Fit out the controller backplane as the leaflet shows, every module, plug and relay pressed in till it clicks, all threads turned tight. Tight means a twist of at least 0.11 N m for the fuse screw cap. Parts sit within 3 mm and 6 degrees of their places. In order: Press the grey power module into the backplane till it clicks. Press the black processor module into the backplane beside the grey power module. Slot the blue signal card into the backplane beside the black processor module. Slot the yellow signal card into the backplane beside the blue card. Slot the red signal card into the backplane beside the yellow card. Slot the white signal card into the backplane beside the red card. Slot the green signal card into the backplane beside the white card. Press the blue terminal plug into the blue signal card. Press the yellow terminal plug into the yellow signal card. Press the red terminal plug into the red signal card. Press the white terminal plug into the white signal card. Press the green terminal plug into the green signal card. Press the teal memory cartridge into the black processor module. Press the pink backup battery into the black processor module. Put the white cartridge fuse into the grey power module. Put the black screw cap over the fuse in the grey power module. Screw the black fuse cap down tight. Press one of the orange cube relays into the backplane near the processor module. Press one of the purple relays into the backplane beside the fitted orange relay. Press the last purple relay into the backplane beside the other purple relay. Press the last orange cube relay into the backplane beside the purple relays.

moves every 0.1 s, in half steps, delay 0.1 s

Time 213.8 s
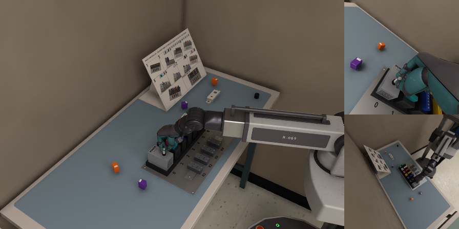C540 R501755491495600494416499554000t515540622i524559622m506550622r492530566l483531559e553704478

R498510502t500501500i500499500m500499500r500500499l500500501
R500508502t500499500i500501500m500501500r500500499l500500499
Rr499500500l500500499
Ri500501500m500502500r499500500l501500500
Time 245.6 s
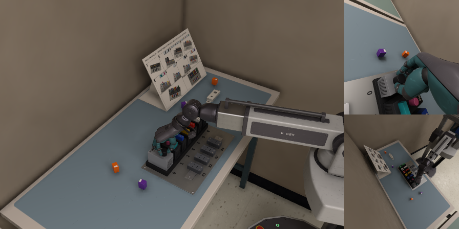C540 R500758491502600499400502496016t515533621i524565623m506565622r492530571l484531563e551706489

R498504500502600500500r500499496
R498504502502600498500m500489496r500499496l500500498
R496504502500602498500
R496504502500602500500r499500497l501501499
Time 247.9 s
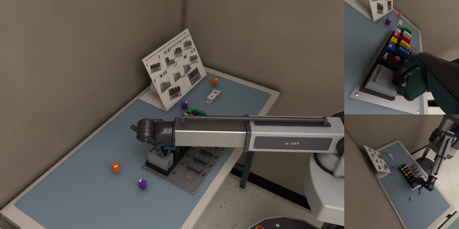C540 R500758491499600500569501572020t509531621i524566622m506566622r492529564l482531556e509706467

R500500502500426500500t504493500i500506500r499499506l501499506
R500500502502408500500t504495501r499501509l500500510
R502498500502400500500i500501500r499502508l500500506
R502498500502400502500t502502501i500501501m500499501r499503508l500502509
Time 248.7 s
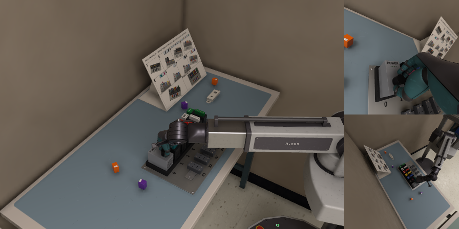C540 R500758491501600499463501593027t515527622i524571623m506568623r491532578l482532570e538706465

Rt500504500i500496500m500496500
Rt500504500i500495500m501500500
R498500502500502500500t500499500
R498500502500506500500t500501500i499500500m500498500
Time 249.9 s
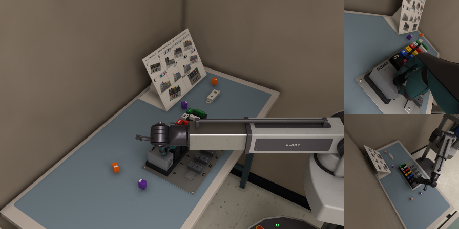C540 R500759491499600500535501594014t507534620i525563622m506563623r492530573l484531563e520706463

Rt516521492r500499496
Rt517521492r500499496l500500498
Rt513516494i498493498m499491496
R498500504500502500500t505505499i499497500m500497499r500500501
Rt500499500i500501500m500501500l500500501
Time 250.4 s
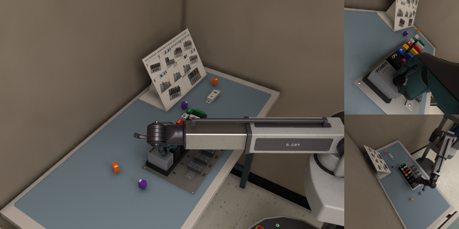C540 R500758491499600499539501592013t507534620i525563622m506563623r492529568l483530558e518706463

R500498502
R500498502t501499500i500501500m500501500
Ri500501500m500501500
Rt501497500i500503500m500503500
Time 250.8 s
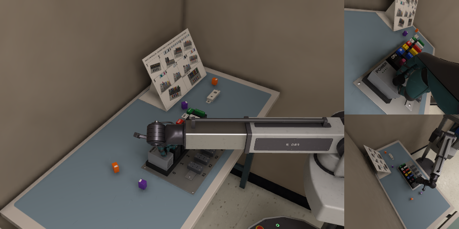C540 R500758491499600499540501592018t505532620i525565623m506565623r492529569l483530559e518706463

Rt504491500i500508500m500507500r500501503l500500502
Rt508487501i499510500m500508500r500502505
Rt507491501r500502506l499501507
Rt505497501i499503500r500501505l499502508
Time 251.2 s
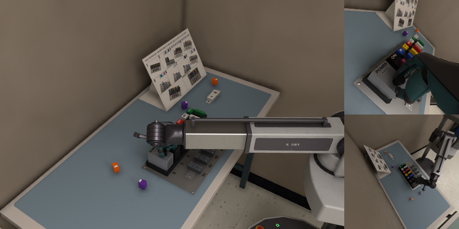C540 R500758491499600499540501592035t511522621i525573623m506572623r492530573l483530561e518706463

R498494502500498500500
R498480502500496500500i499498500r499501502l500501505
R492468501500488500500t501500500l500501503
R478462500500470500500t501500500
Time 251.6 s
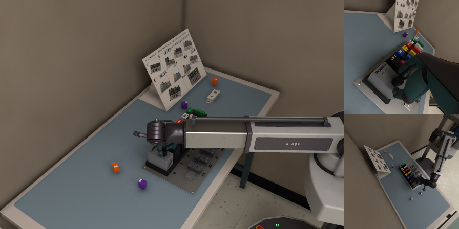C540 R499755491499600499538501593037t514522622i524574623m506574623r491531577l482532569e518704463

R464470499502454500500
R456488498502442500500
R452504498502434500500
R450510498502432502500
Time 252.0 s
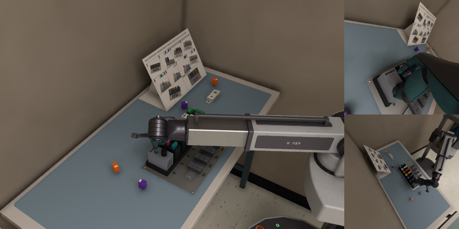C540 R491751490500600500501500600037t515521622i524573623m506574623r491532578l482532570e519699462

R450514498500432502500
R450514498500432502500
R450514498502432502500
R450514498502432502500
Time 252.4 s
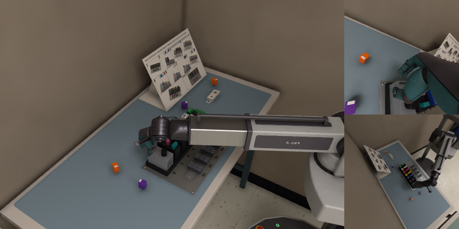C540 R480753489501600500452500588037t515521622i524573623m506574623r491532578l482532570e522702464

R450514498500432502500
R450514498500432502500
R450514500500432502500
R450514500500432502500
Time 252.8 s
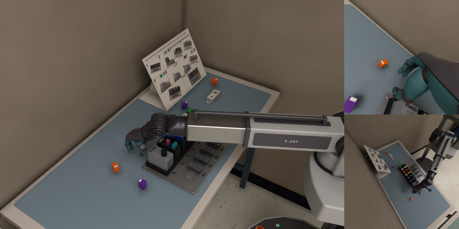C540 R469756488501600501415500552037t515521622i524573623m506574623r491532578l482532570e520704472

R450514500500432502500
R450514500498432502500
R450514500498432502500
R452514500498434502500
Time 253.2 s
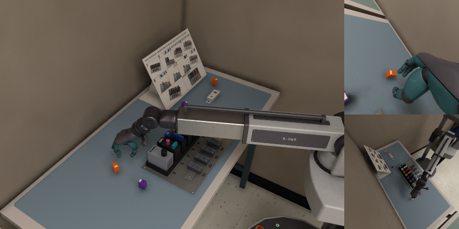C540 R459759487500600501400500503037t515521622i524573623m506574623r491532578l482532570e512707483

R456512500500442502500
R464508499500452500500
R474506500498464500500
R482506501498476500500
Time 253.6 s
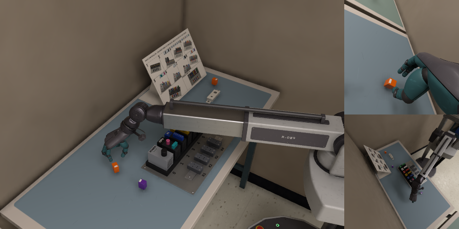C540 R450762487500600501407500463037t515521622i524573623m506574623r491532578l482532570e500709493

R490504501498486500500
hold
hold
hold
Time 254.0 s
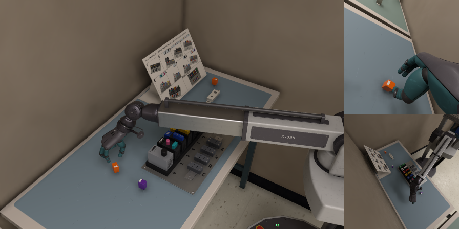C540 R448762487500600500411500455037t515521622i524573623m506574623r491532578l482532570e495710496

hold
R500516502500498500500
R500534504498496498500t500501500m500498500
R500548504t500505500i500497500m500495500
R500552502t500508500i500493500m500491500
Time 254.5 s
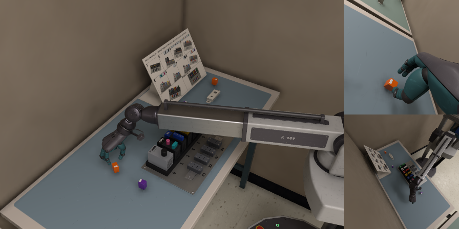C540 R448767487501600500411500454036t515522622i524573623m506573623r491532578l482532570e495713497

R500540502t500511500i500490500m500490500
R500524502t500504500i500491500m500495500
R500510502t500503500i500497500m500496500
Ri500501500m500498499
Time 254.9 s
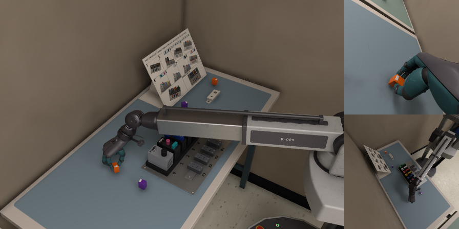C540 R448775487501600500411500453020t515529622i524564623m506564623r491532578l482532570e494720497

Rt501508497i499499499m500496498r500499497l501500499
Rt502514495i499495499m500493497r501499496l501499496
Rt502515495i499494499l502499496
Rt501513496i499493499m500492498r500499496l502499496
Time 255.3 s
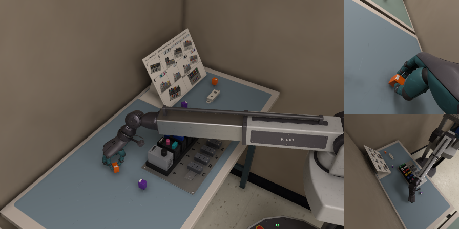C540 R448775487501600500411500453018t516531621i523565623m506564623r491531576l482532567e494721497

Rm500492497r500499496l502500496
Rr500499496l501499496
R500496500r500499496l501499496
R500492500r500499496l500499496
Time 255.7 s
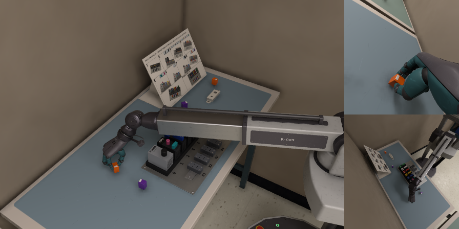C540 R448775487501600500411500454017t516531621i523564623m507563623r492530572l484531562e494721497

R500484502
R500476502r500499496l500500498
R500466502r500499496l500501498
R500460502
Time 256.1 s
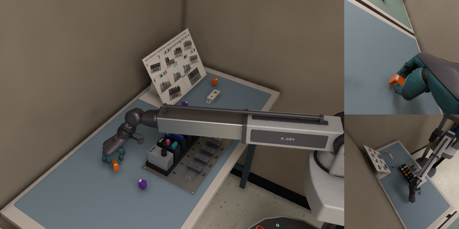C540 R448771487501600500411500454017t516531622i523564623m507563623r492529568l483530559e495718497

R502464502t500513495r500500496
R502472502
R500484500
hold
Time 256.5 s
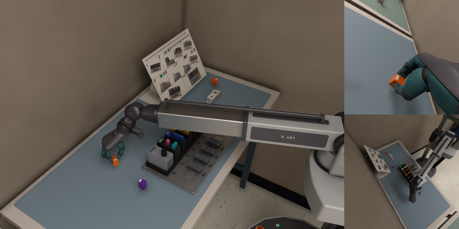C540 R448764487501600500411500454017t515531621i523564623m507563623r492528565l483531557e495712497

hold
hold
R502488502
R506472502500498500500
R520454502500496500500
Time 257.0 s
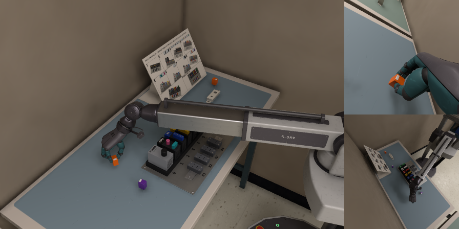C540 R448763487501600500411500454017t515531621i523564623m507563623r492529565l483531557e495710497

R538438501500494500500
R564438503500488500500
R586444503500484500500
R600458504498482498500
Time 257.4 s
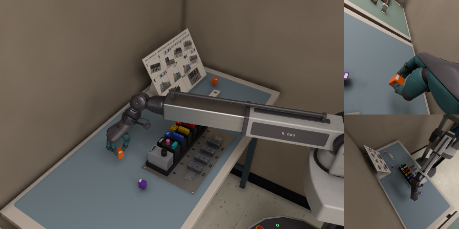C540 R456751487500600500414500449017t515531621i523564623m507563623r492529565l483531557e503700498

R606468502498480498500
R608478503498480500500
R610484503498480498500
R610488503498480498500
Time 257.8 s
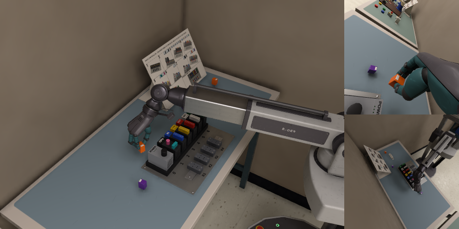C540 R479743487499600499422499437017t515531621i523564623m507563623r492528565l483531557e523694500

R610490503498478498500
R610496503498478498500
R612504503500478498500
R608518503500480498500
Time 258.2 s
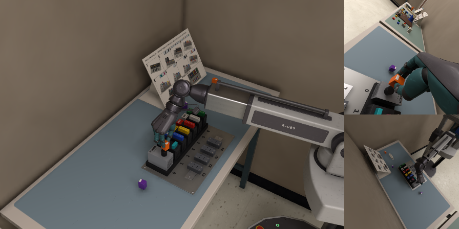C540 R504741488499600498433499426017t515531621i523564623m507563623r492529565l483531557e543692502

R602532504498482498500
R584548505498484498500
R564558503498486498500
R546562502500490498500
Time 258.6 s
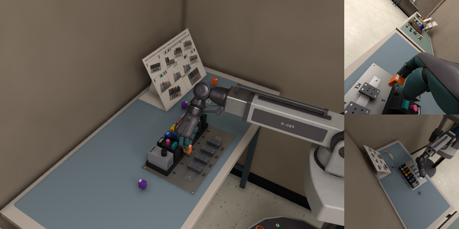C540 R526747488499600498444498417017t515531621i523564623m507563623r492529565l483531557e561698503

R528560502500494498500
R514552501
R506542502
R502528502
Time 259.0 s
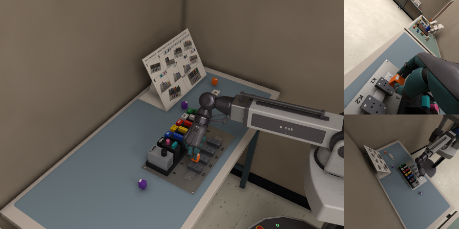C540 R533760488500600497448498415017t515531621i523564623m507563623r492529565l483531557e566708504

R500518502
R500510500
hold
hold
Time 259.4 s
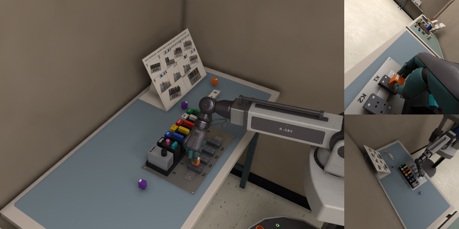C540 R533765488500600497448498415017t515531621i523564623m507563623r492529565l483531557e567712504

hold
R498502502498498502500
R496506500496498502500
R498508500
R498508502
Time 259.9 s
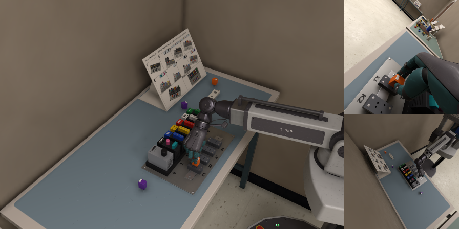C540 R533765488499600496449496414017t515531621i523564623m507563623r492529565l483531557e566713504

R500510502
R500510500
R498510502
R498510502
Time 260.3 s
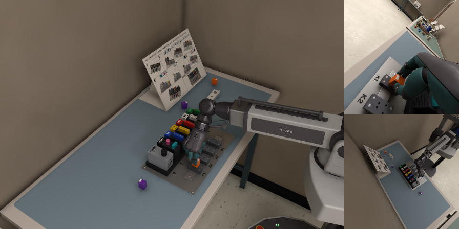C540 R533767488499600496449496414017t515531621i523564623m507563623r492529565l483531557e567714504

Rt501512496i500494498m499492497r500500498
hold
hold
R498508502500498502500t502520493i499490497m499488495r500501499
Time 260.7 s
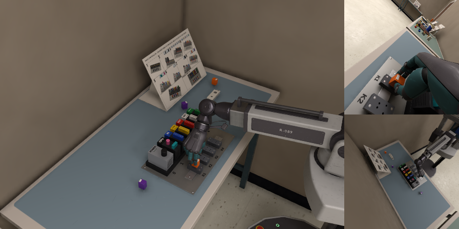C540 R533768488499600496449496414017t515531621i524564623m506563623r492528565l483531557e566715504

Rt502525490i498487497m499485494
R500512502t503526490
R500518502t503526489m500486494r499500498
R498518502
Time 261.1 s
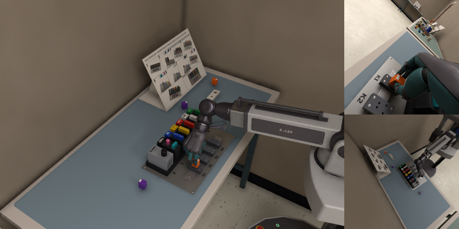C540 R533768488498600495449495414016t515532621i523563623m505563622r492529565l483531557e567715505

R498520502
R498516502
Rt503527488i498487496
R498510502
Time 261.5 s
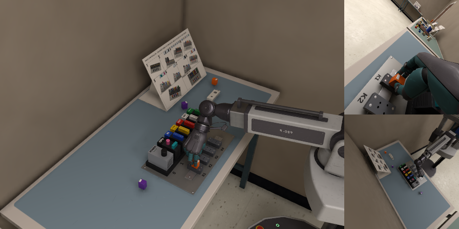C540 R533769488498600495449495414016t515532621i523564623m506563622r492529564l483531557e567716505

R498504502t502520492i499490497m500489495r500500499
R498502502t501507498i500496500m500496499
R498498502t500499500i500501500m499500500r499500500l500500499
Rm499501500r499500500l499500500
Rr500500499l500500501
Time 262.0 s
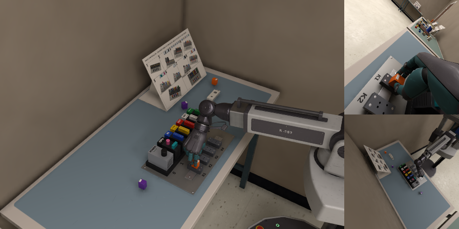C540 R533769488498600496449495414018t516531621i524565623m506564623r492529564l483531556e567716505

Rt500500499i500502500m500501500r501500500l501500501
Rt500498500i500506500m500503500l501500500
Rt500493500i500508499m501507499r500500503l500500502
Rt499491501m501508500r499501506l500500508
Rt500494501i500503499l500500506
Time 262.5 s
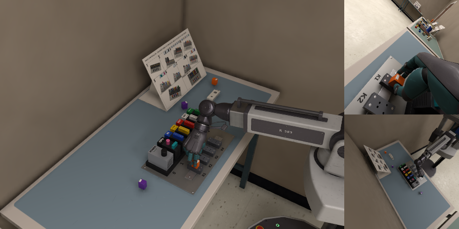C540 R533769488498600496449495414026t515528621i523570624m506568623r492529565l482531557e567716505

Rl500501507
R498494500r500501503l500501503
R498482500r500501503l501500506
R490468497r500501503l500500505
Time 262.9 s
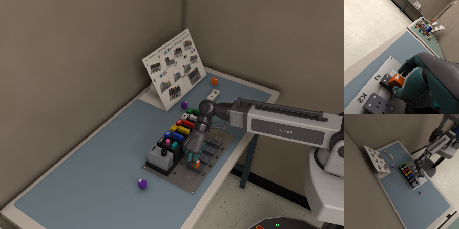C540 R533768488498600496449495414037t515522622i523573623m507574623r491530572l482531564e567715505

R473452490r500501503
R449446480500498500500r500501503
R424456468502498500500r500500502l500501502
R405472460502498498500r500500502
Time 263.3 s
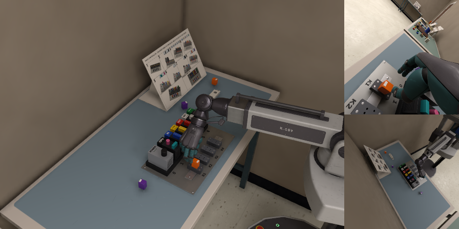C540 R527759485499600496450496414037t515522622i523573623m507574623r492531576l482531568e561707503

R397488458l500501502
R395500457500498500500
R395506457502498500500
R397508458502498500500
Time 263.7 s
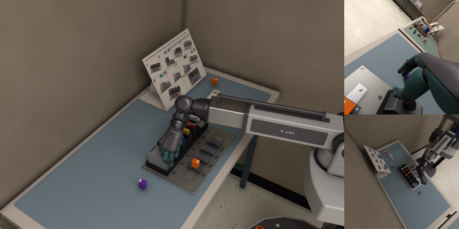C540 R506755476500600498451498413037t515522622i523573623m507574623r492531578l481532570e540704496

R403510458
R415516463500498502500
R432522472502498502500
R453526482l501500500
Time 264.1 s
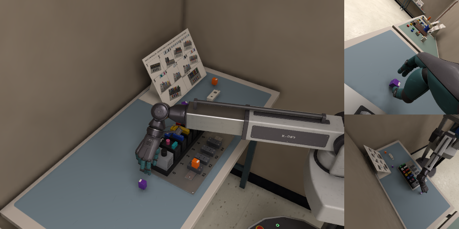C540 R485757467501600499453500412037t515522622i523573623m507574623r492531578l481532571e519705488

R477526492
R490518499
R498508502
hold
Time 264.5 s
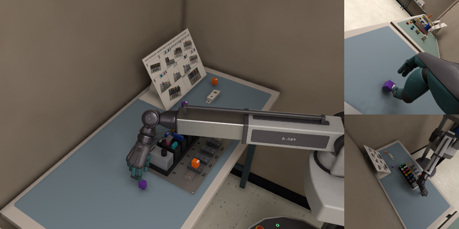C540 R478762464501600500453500412037t515522622i523573623m507574623r492531578l482532570e512709486

hold
R500516504500502498500
R500534506500506498500t500502500m500498500
R498548504t500505500i500496500m500494500
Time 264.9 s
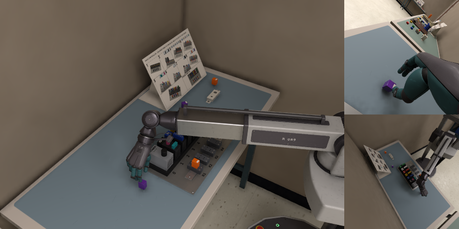C540 R478764464501600500452500412037t515522622i523573623m507574623r492531578l482532570e512711486

R498550502t500509500i500493500m500491500
R500540502t500510500i500490500m500495500
R500524502t500504500i500492500m500495500
R500510502t500504500i500496500m500495500
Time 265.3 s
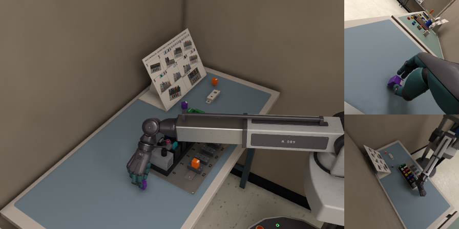C540 R478774465501600500451501413022t515530622i524567623m507566623r492531578l482532570e512719486

R500504502t500503499i500500499m500498500r500500499
Rt501509496i499498499m499497498r500499497l501500498
Rt501515494i499495498m499495497r500499496l501499496
Ri499493499m499493497r500499496l502499496
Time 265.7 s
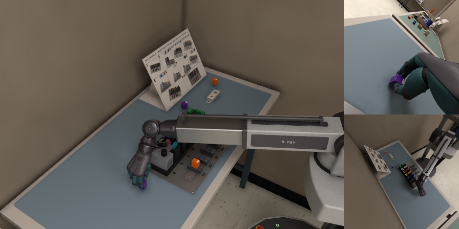C540 R478775465501600500451501413019t515531622i524565623m507565623r492531578l482532570e512721486

Rr500499496l502499496
Rt501512496r500499496l502500496
Rr500499496l501499496
R500496502r500499496l501499496
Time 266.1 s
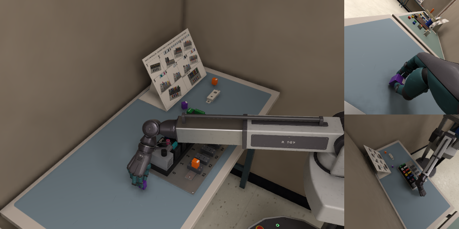C540 R478775465501600500451500413017t515532621i523565623m506565623r492530573l484531564e512721486

R500492502r500499496l500499496
R500484502r500499496
R500476502i499493498r500499496
R500466500r500499496l500501499
